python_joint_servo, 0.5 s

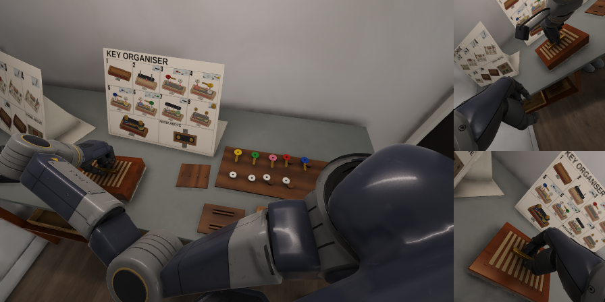R joints -55 67 44 47 -75 -84 63, 596 65 68, 2 -1 -100, 76 -65 2, 5, tips 14 36 124, 23 55 126, 5 55 126, -10 43 56, -22 42 51. L joints 57 81 -68 76 85 -81 -25, 558 323 151, -8 12 -99, -77 63 14, 18, tips 15 -24 124, 15 -70 125, 7 -44 74, -10 -40 66, -21 -39 59. Torso joints 508. Base. Head -34 50. Camera 98 -41 566, 54 -36 -76, -56 -83 0
right.servo_j([-0.962, 1.162, 0.760, 0.812, -1.301, -1.471, 1.102])
right.gripper.move(0.005)
right.move_thumb(0.014, 0.036, 0.124)
right.move_index(0.023, 0.055, 0.126)
right.move_middle(0.005, 0.055, 0.126)
right.move_ring(-0.010, 0.043, 0.056)
right.move_little(-0.022, 0.042, 0.051)
left.servo_j([0.997, 1.407, -1.182, 1.323, 1.481, -1.419, -0.434])
left.gripper.move(0.018)
left.move_thumb(0.015, -0.024, 0.124)
left.move_index(0.015, -0.070, 0.125)
left.move_middle(0.007, -0.044, 0.074)
left.move_ring(-0.010, -0.040, 0.066)
left.move_little(-0.021, -0.039, 0.059)
torso.move(0.508)
base.move(0.000, 0.000, 0.000)
head.move(-0.592, 0.865)

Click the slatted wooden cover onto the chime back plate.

right.servo_j([-0.958, 1.146, 0.761, 0.800, -1.294, -1.455, 1.117])
right.gripper.move(0.000)
right.move_thumb(0.015, 0.056, 0.117)
right.move_index(0.021, 0.043, 0.121)
right.move_middle(0.005, 0.046, 0.121)
right.move_ring(-0.010, 0.043, 0.055)
right.move_little(-0.022, 0.041, 0.051)
left.servo_j([0.994, 1.407, -1.182, 1.318, 1.481, -1.419, -0.436])
left.move_thumb(0.015, -0.023, 0.124)
left.move_index(0.015, -0.069, 0.125)
left.move_middle(0.006, -0.044, 0.074)
left.move_ring(-0.010, -0.041, 0.065)
head.move(-0.590, 0.865)
